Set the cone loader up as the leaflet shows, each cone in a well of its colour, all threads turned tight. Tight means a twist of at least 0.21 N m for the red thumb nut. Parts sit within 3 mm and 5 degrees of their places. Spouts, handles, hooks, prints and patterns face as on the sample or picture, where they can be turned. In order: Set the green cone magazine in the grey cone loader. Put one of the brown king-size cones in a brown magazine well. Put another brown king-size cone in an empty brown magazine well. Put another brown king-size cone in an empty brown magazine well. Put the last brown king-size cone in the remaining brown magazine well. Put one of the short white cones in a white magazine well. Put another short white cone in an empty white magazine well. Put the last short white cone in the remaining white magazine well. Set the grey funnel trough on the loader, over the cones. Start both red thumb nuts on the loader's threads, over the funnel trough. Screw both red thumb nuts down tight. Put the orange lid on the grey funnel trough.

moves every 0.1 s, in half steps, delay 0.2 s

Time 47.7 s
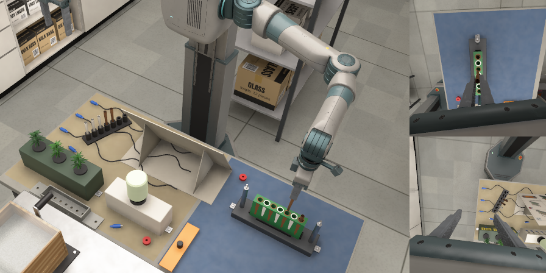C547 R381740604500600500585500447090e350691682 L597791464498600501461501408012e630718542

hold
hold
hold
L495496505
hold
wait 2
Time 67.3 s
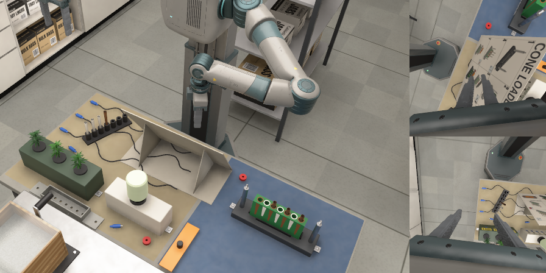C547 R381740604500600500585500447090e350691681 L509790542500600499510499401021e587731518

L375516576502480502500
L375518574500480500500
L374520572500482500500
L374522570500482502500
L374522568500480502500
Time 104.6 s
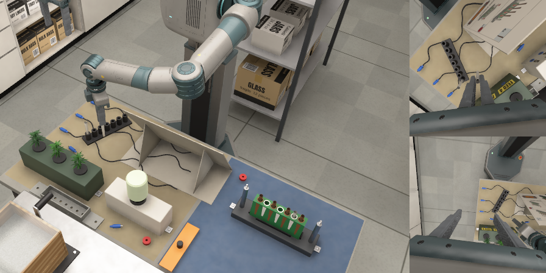C547 R380741604500600500585500447090e350691681 L427803544500600500542500409012e511722522

L609466409500520500500
L614468412500520500500e612478468
L619472417500520498500e613478474
L622474422500520498500e616482479
L626478428500520500500e619486485
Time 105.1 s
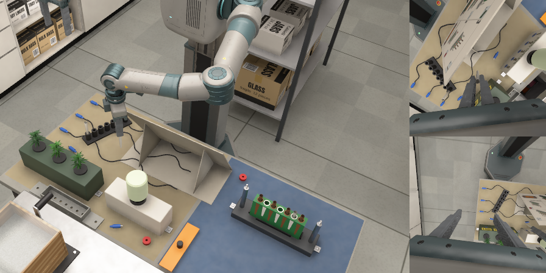C547 R380740604500600500585500447090e350691682 L448795525499600500528500404012e535717514

L626478430500522500500e623486490
L629480433500522500500e622490496
L631482435500520500500e619492503
L632484437500520500500e621494509
L632486439500520498500e617496514
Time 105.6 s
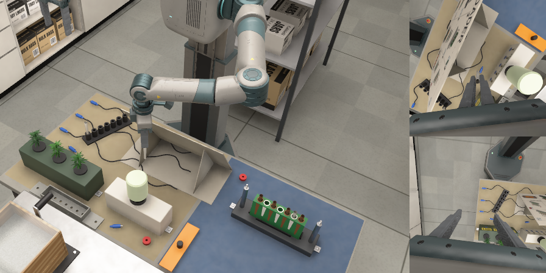C547 R380741604500600500585500447090e350691682 L473791510499600500513500401012e561714512

L633488441500520498500e612498519
L633488443500520498500e609498524
L635488444500520500500e606494528
L635488444500520500500
L634488447500520500500
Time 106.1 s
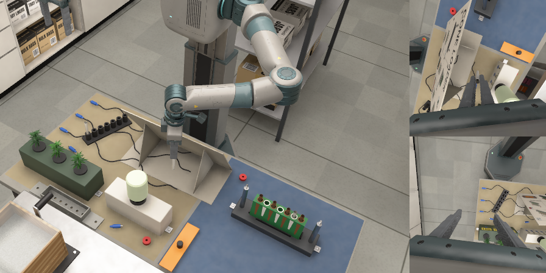C547 R381740604500600500585500447090e350691682 L500789497499600500499500400012e586713517

L634488447500518500500
L634488449500518500500
L636488448500518498500
L637488450500520498500e574498541
L637486452500518498500e568494541
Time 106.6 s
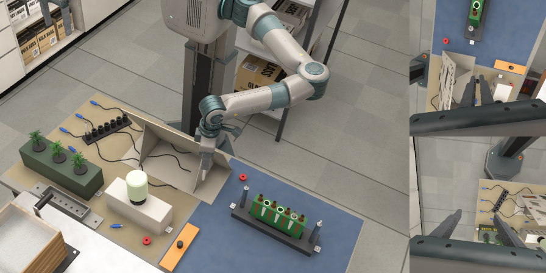C547 R381740604500600500585500447090e350691681 L527787486498600501485500401012e606714525

L635486454500518500500e564498539
L636486456498518500500e560496542
L639486460498518500500
L640488464498516500500
L640496466500514498500
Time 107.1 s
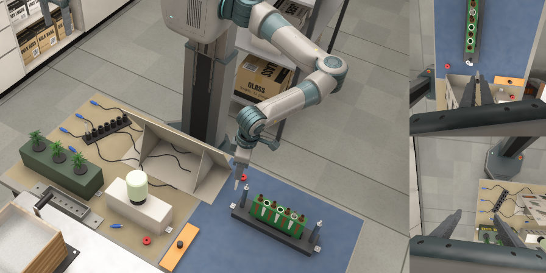C547 R381740604500600500585500447090e350691681 L555784476499600501472500404012e621713534

L636508469500514498500
L626530475500512498500
L606546481
L577548487498506500500
L548540494
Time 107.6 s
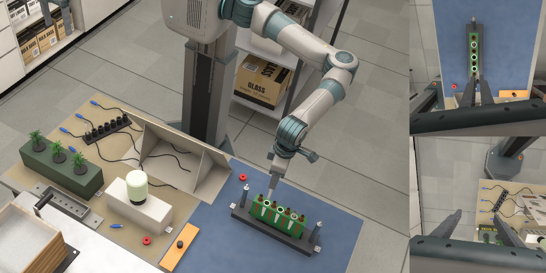C547 R381740604500600500585500447090e350691681 L583787469499600501463500407012e629715541

L522524499
L509512502
L502502502500500498500
hold
hold
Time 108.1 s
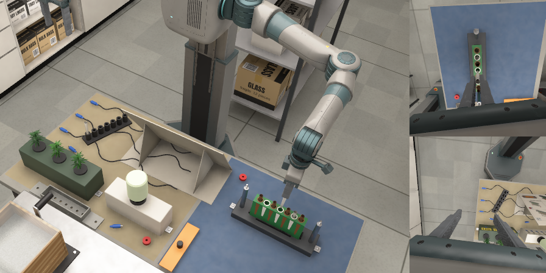C547 R381740604500600500585500447090e350691681 L591793467498600500461500408012e631716542

hold
hold
L499496504
L497496505
L497496505
L497496505
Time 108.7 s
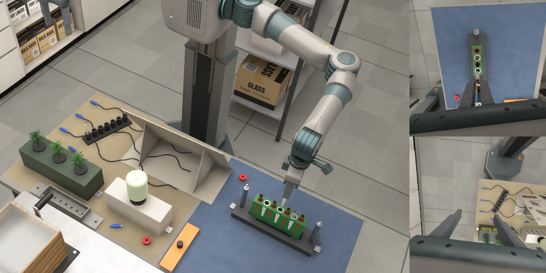C547 R381740604500600500585500447090e350691681 L591793467499600501461500408012e631716542

hold
hold
hold
L498510502
L498524502498500498500
L498552502
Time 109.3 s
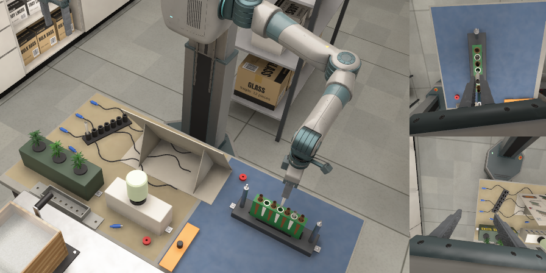C547 R381740604500600500585500447090e350691681 L591794467499600501461500408012e631716542

L500576502
L500588502
L500586502e482516483
L498568502
L498548502
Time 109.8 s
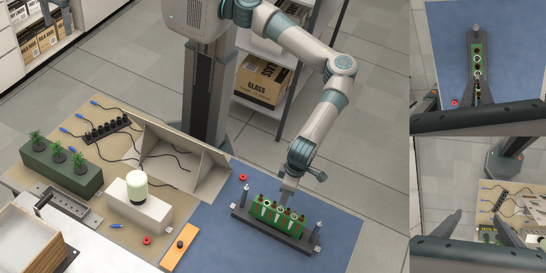C547 R381740604500600500585500447090e350691681 L591808467500600500461500408012e629719541

L499526504
hold
L500502502
L500498502
hold
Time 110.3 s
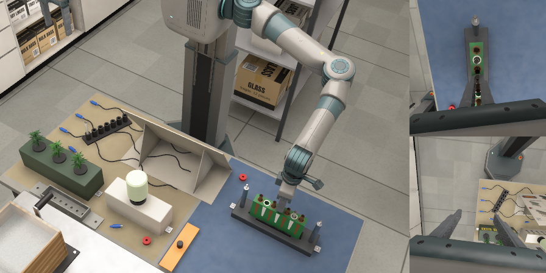C547 R381740604500600500585500447090e350691681 L591815467500600500461500408012e628720540

hold
hold
L500498502500500500509
hold
hold
hold
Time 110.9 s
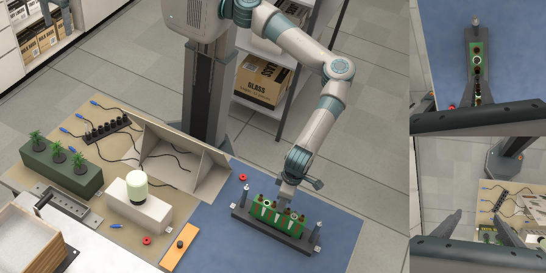C547 R381740604500600500585500447090e350691681 L591815467500600500461500408021e628720540

L498490502
L498478502
L493460504500498500500
L479440509500492500500
L452432514500486500500
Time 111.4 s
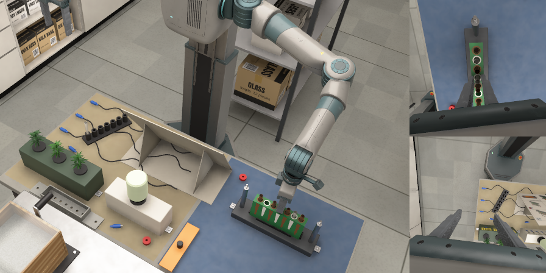C547 R381740604500600500585500447090e350691681 L591813467500600500461500408021e628720540

L419436522500482500500
L391448527500480500500
L374462531500480500500e459490464
L364474535500480500500e448488456
L362484536500480500500e441496455
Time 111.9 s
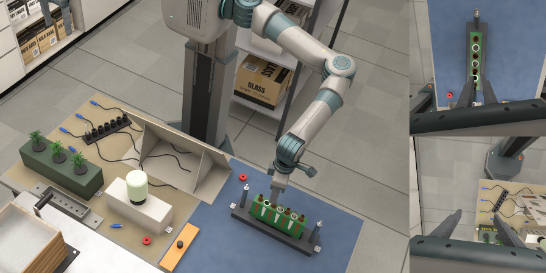C547 R381740604500600500585500447090e350691681 L577802470499600500471499404021e625718538

L361490538500482500500e434496451
L362494542500482500500
L363496546500482500500
L363496548500480502500
L365498549500480502500
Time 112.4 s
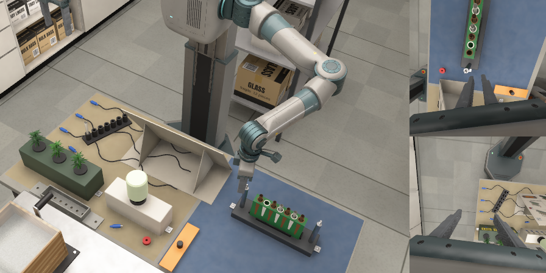C547 R381740604500600500585500447090e350691681 L549799477500600499484499401021e613717529

L366500551500480502500
L369502555500482500500e407504457
L369502557500482500500e403502459
L369502559500482500500e395502461
L370504561500482502500e394506465
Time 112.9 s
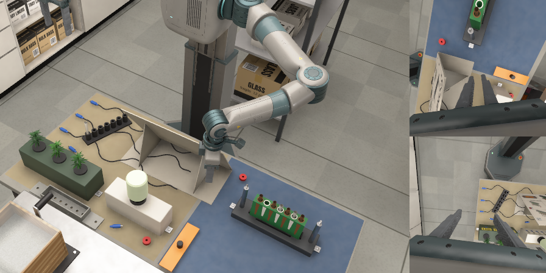C547 R381740604500600500585500447090e350691681 L521800487500600499498499400021e596717520

L371506565502482502500e393508470
L371506565500482502500e386510473
L373506566500482500500e383512478
L373506566500480500500e380510483
L375508568500480502500e381514489
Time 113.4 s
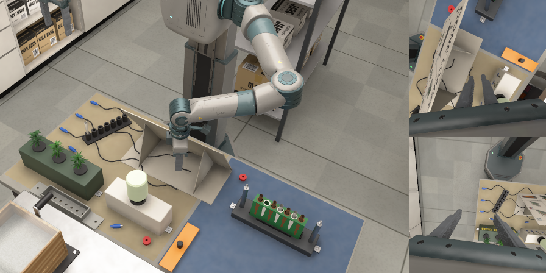C547 R381740604500600500585500447090e350691681 L494801499500600500511500401021e574719514

L375508568500482502500e374516494
L376508570500482502500e375516500
L377508574500482502500e375516507
L379510575500482502500e374516513
L379512575500482500500e373518519
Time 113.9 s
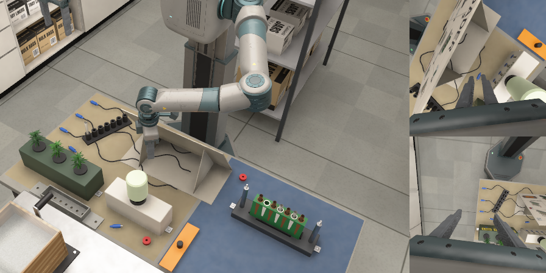C547 R380740604500600500585500447090e350691681 L468803513500600500525500403021e549721513

L381512577500482500500e374518525
L382512579500482500500e372516532
L385512582498482502500
L389516585498482502500
L392518589498482502500
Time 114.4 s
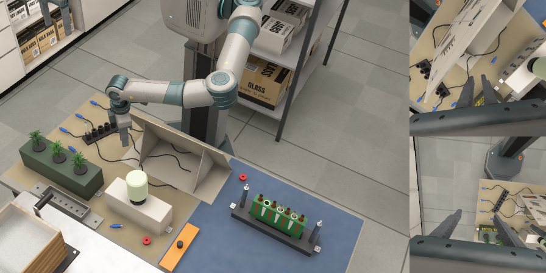C547 R380741605500600500585500447090e350692681 L443806528501600500537500407021e523724518

L395520592500484502500
L397522594500484502500e385522564
L397526594500484502500e385524572
L403530590500486502500e393522574
L410536585500488502500e402532576
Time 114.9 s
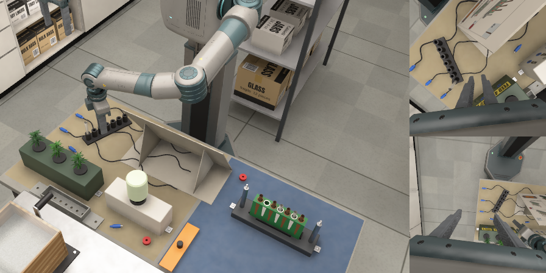C547 R380740605500600500585500447090e350691681 L420810546501600500548500412021e500728529

L427536569
L447530550498494502500
L470520531
L487510515
hold
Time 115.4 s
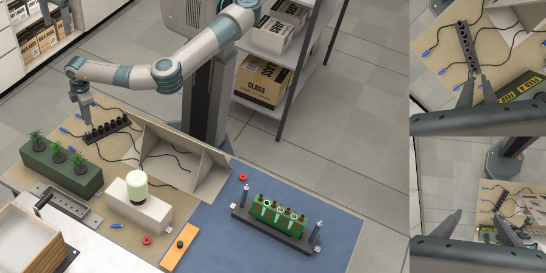C547 R380741605500600500585500447090e350691681 L404817561500600500554500416021e485734542

hold
hold
hold
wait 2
L506498499
hold
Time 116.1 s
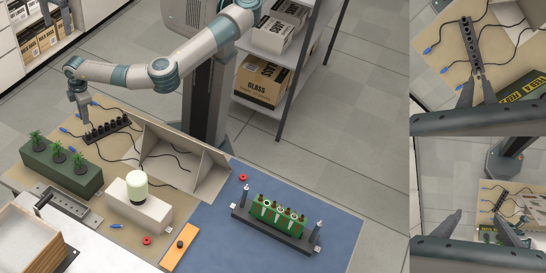C547 R380741605500600500585500447090e350691681 L403818562500600500555500416021e484734542

L506498499
hold
hold
hold
L504510499
L505522497502502500500
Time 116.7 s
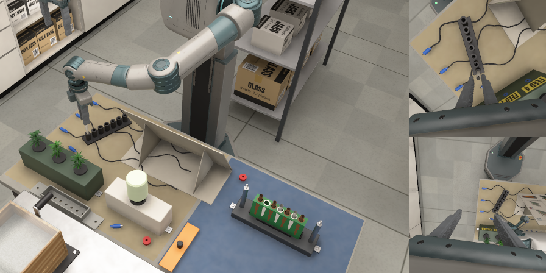C547 R380741605500600500585500447090e350691681 L403818562500600500555500416021e485734542

L505532497
L504534499
L504524499
hold
hold
